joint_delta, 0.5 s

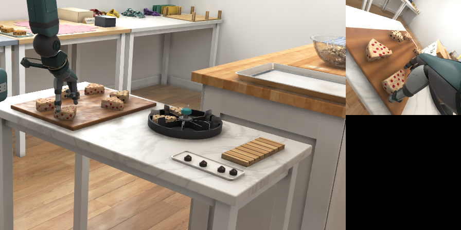R joints 8 36 134 -27 -7, 499 -54 57, 0 -8 -100, 100 -4 0, 60, tips 15 -4 125, 15 98 125, 6 43 74. Torso joints 670. Base. Camera -882 -834 534, 91 28 -30, 32 -94 8

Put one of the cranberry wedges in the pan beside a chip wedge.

R500536489476496501i500500500m500500500 B500500500
